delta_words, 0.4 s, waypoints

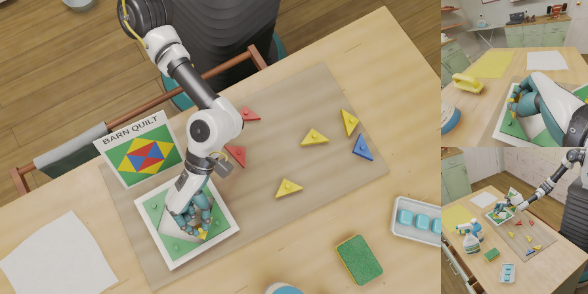R -46 886 52, 32 71 -62, -88 -1 -47, 1, tips 15 35 125, 16 57 125, 7 44 68, -10 41 60, -22 40 54. Base. Camera 1850, 0 97 25, 100 0 0

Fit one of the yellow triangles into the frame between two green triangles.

R left 12 down 18 near 4 ccw 4 close 1t501504499i501495499m500500499r499501498l500501498 B500499500
